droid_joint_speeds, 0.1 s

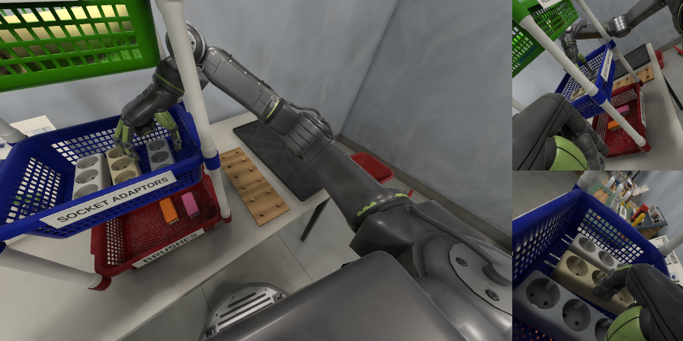R joints 82 10 -50 78 100 -87 -31, 454 73 273, -6 15 -99, -15 98 15, 72, tips 16 3 125, 24 89 126, 7 91 125, -10 41 59, -21 39 54. L joints 111 114 -65 106 145 -102 -42, 197 424 342, 15 -27 -95, -48 82 -30, 0, tips 21 -44 80, 17 -48 124, 6 -44 74, -10 -40 66, -22 -39 59. Torso joints 305. Base. Head -22 48. Camera 94 -27 532, 62 -25 -74, -38 -93 0

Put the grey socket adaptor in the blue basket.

[0.03, 0.07, 0.12, -0.10, 0.35, 0.16, 0.51, 0.25, 0.000, 0.000, 0.000, 0.000, 0.000, 0.000, 0.000, -0.016, 0.000, 0.000, 0.000, 0.000, 0.000, 0.000, 0.000, 0.00, 0.00, 0.00, 0.00, 0.00, 0.00, 0.01, 1.00, 0.000, 0.000, 0.000, 0.000, 0.000, 0.000, 0.000, 0.000, 0.000, 0.000, 0.000, 0.000, 0.000, 0.000, 0.000, -0.001, 0.000, 0.000, 0.00, 0.00, 0.00]
